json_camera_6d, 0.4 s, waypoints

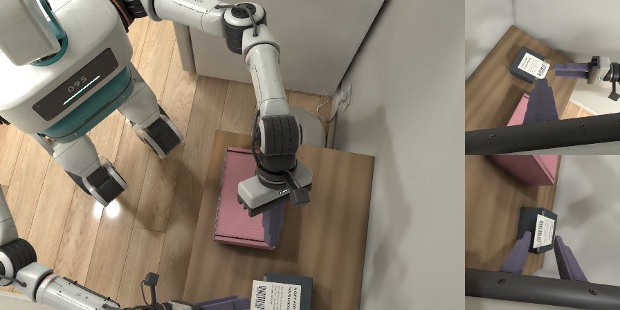R 13 336 1103, 88 -4 47, 46 -18 -87, 45. L 76 163 947, 0 75 66, -86 33 -38, 0. Base. Camera 1262, 1 -26 -97
{"right": {"position": [0.013, 0.336, 1.103], "rotation": [-0.123, -0.983, 0.138, 0.459, -0.179, -0.870], "gripper": 0.045}, "left": {"position": [0.076, 0.163, 0.947], "rotation": [0.505, 0.564, -0.653, -0.863, 0.335, -0.379], "gripper": 0.000}, "base": [0.000, 0.000, 0.000]}

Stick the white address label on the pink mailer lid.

{"right": {"position": [0.053, 0.334, 1.124], "rotation": [-0.119, -0.983, 0.138, 0.458, -0.178, -0.871], "gripper": 0.045}, "left": {"position": [0.076, 0.163, 0.947], "rotation": [0.505, 0.564, -0.653, -0.863, 0.334, -0.379], "gripper": 0.000}, "base": [0.000, 0.000, 0.000]}
